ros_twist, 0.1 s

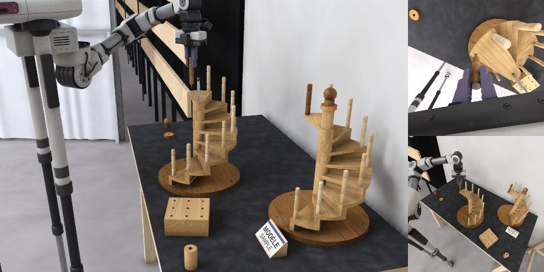R 624 -192 409, 0 0 -100, 39 -92 0, 15. Base. Camera -178 -1591 746, 49 80 -36, 85 -52 0

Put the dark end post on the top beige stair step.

twist: {linear: {x: 0.006, y: 0.003, z: -0.037}, angular: {x: 0.00, y: 0.00, z: 0.00}}
gripper: {position: 0.000}
cmd_vel: {linear: {x: 0.000, y: 0.000}, angular: {z: 0.00}}
